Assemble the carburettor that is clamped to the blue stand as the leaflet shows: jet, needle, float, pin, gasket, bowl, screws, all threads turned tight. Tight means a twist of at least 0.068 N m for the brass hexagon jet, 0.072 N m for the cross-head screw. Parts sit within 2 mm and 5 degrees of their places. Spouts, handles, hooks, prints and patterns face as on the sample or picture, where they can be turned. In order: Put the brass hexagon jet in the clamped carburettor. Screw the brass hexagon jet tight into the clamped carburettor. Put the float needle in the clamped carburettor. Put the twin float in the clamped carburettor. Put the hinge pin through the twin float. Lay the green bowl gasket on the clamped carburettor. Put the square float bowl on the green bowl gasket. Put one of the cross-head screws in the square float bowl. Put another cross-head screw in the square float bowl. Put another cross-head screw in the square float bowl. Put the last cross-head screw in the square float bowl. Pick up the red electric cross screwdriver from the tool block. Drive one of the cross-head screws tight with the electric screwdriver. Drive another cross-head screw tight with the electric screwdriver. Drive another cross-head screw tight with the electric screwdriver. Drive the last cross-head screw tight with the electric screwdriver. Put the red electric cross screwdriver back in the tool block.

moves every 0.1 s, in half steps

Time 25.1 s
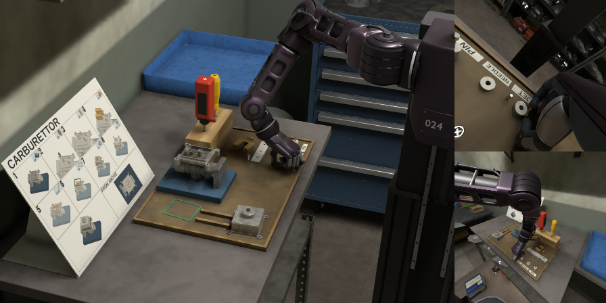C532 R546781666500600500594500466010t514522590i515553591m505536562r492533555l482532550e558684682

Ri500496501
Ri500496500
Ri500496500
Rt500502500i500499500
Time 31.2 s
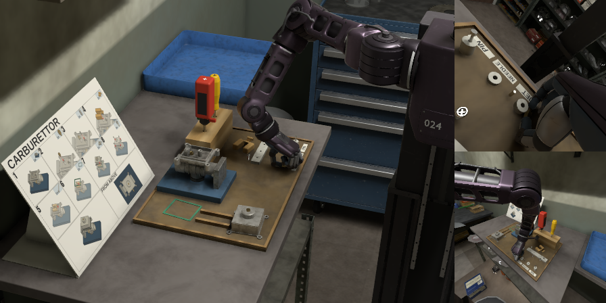C532 R545781666500600499598500482007t515524590i515551591m506536560r492534553l482533548e555682681

Rm500500498r500500498
Rr500501498
R500498497l500501499
R500488497t500502499
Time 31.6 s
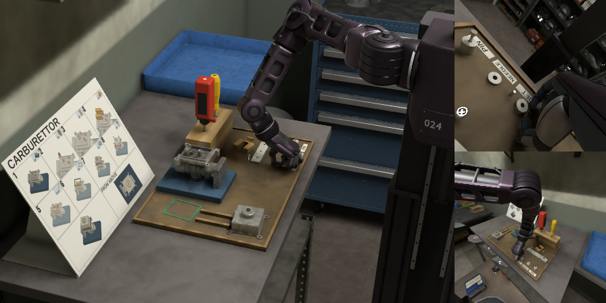C532 R545781666500600499598500482007t515524590i515551591m506536558r492535551l482533546e555682681

R501478494
R501472494
R501472494
hold
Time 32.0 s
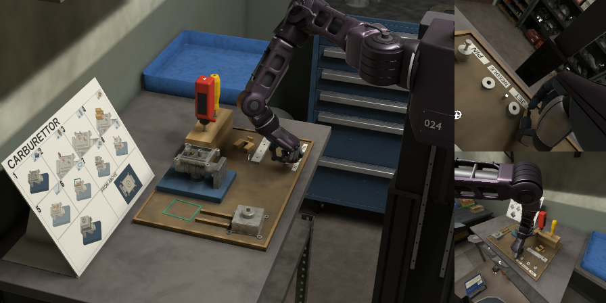C532 R545776665500600499598500482006t515525590i515551592m506536558r492535551l482534546e556678682

R502492496
hold
R500498497
hold
R500498497500496500500
R501500494500490500500
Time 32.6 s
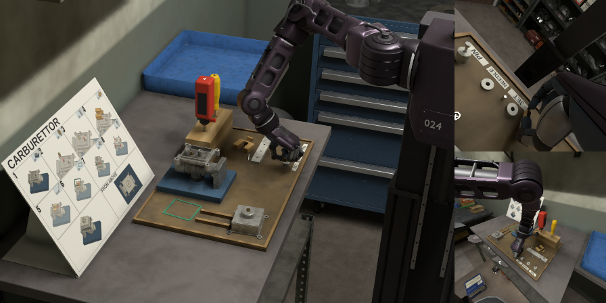C532 R545775665500600499599500483006t515525590i515551592m506536558r492535551l482534546e556678682

R500502493501482502500
R500502493501476502500
R500502493502468499500
R498502491502464499500
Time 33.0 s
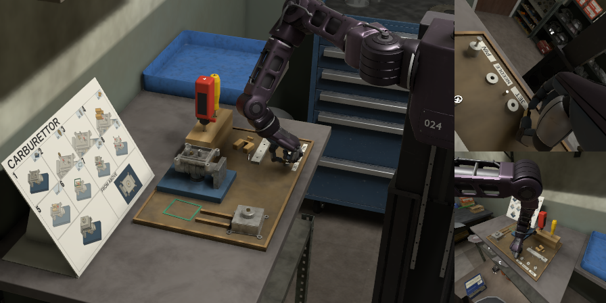C532 R545776664500600500600500501006t515525590i515551592m506536558r492535551l482534546e552677680

R498502491500460500500
R498502491500460500500
R500502490500460500500
R499502488501460502500
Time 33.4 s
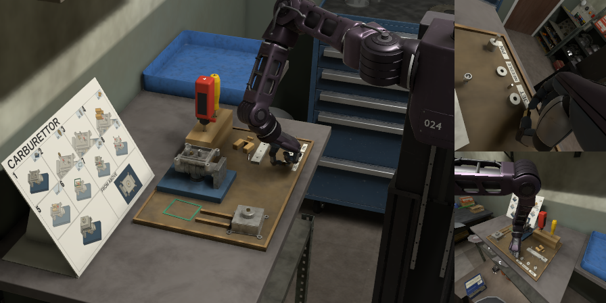C532 R544777663500600500596500527006t515525590i515551592m506536558r492535551l482534546e547676677

R497502490501460502500
R497502490500460500500e476502485
R498502491500460500500e479502486
R498502491500460500500e476498481
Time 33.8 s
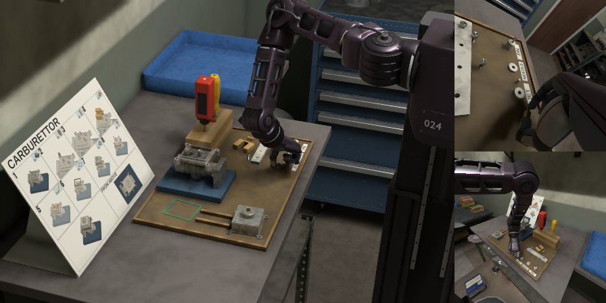C532 R544777662500600499585501552006t515525590i515551592m506536558r492535551l482534546e542676674

R498502491500460500500e460494467
R497504490502462499500e453490460
R497504490501460502500e452490456
R500502490501460502500e455490456
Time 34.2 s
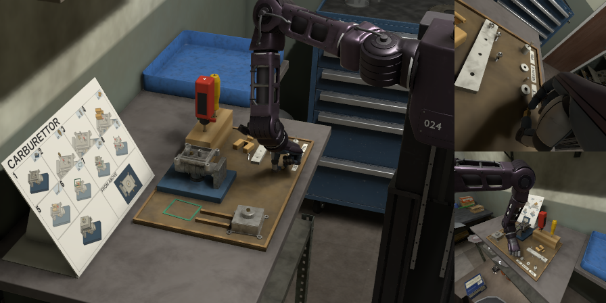C532 R543778660499600500568500573006t515525590i515551592m506536558r492535551l482534546e534674667

R500502490500460500500e460494457
R500502490500462500500e463498458
R498504491500464500500e467500460
R500502493500466500500e472502463
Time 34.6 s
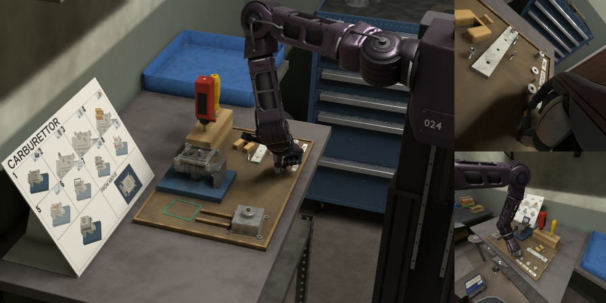C532 R542779659500600500548501588006t515525590i515551592m506536558r492535551l482534546e527673659

R500502493500472500500
R500502493501478502500
R501504494501486502500e486506478
R502508499
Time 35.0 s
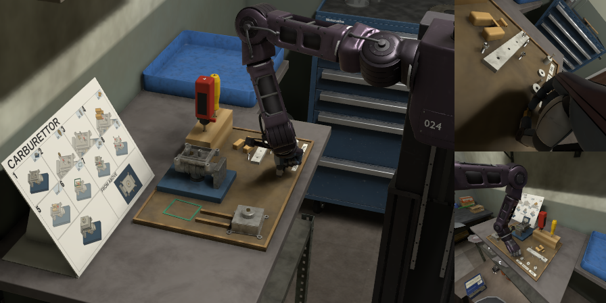C532 R542779658499600500536501593006t515525590i515551592m506536558r492535551l482534546e523674655

R502508499
hold
hold
hold
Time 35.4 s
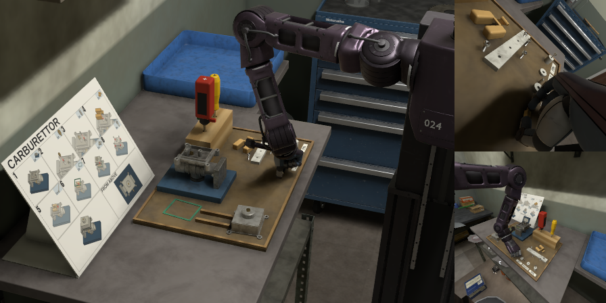C532 R542780658499600500535500594006t515525590i515551592m506536558r492535551l482534546e522675653

Rt500501500i500498500
Rt500501500i500499500
Rt500498500i500502500
Rt500495500i500505499
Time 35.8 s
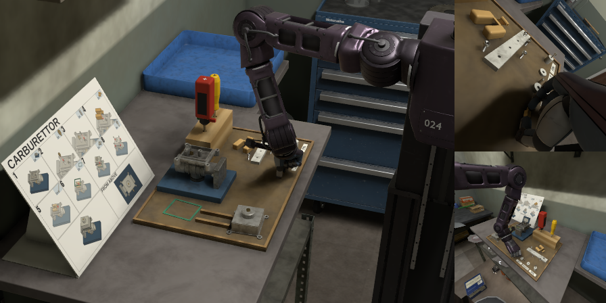C532 R542780658499600500536500593008t515524590i515552592m506536558r492535551l482534546e522675653

Rt500495501
Rt499498500i499505500m500500502r500500502l500500501
Rm500500503l500499502
Rm500500503l500499502
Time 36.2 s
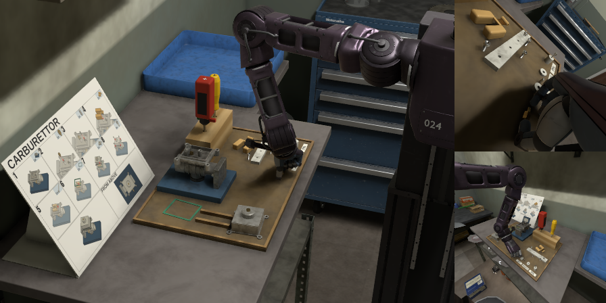C532 R542781658499600500536500593014t514521591i514557591m506536559r492535552l482534547e522675653

Rm500500502r500500502l500499502
Rm500500502
Rl500500502
Rr500500501
hold
R502498499t500502500i500499500r500499501
R500488497502502499500t501505499i501496499m500500499l501500499
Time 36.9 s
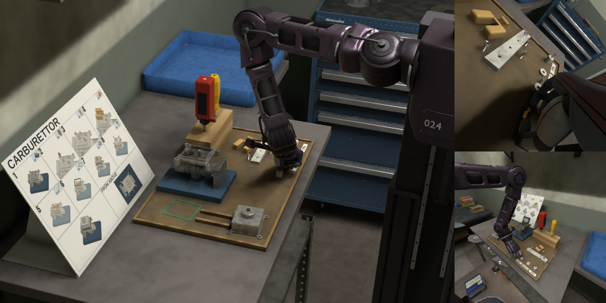C532 R542780658499600500536500593013t514522590i514557591m506536562r492534555l482533550e522675653

R500478497503506500500t500503500i500497500m499500500l501500500
R502480496507516502500t501505498i501494498m500500499r500500499l500500499e502486499
R502492496510524507500t500500501i500500501m500500501r500500501l500500501e490498483
R502500493515532506500t500504498i501495498m500500499r500500499l500500499e483506470
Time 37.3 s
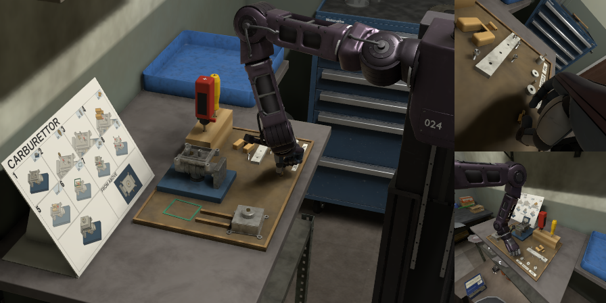C532 R542777658498600504544498590006t515526589i515553591m505536562r492534555l482533550e522673653

R498500491516538508500t500498501i500502501m500500501r500500501l500500501
R501500492516540508500
R500500493516540508500
R502500493516538508500
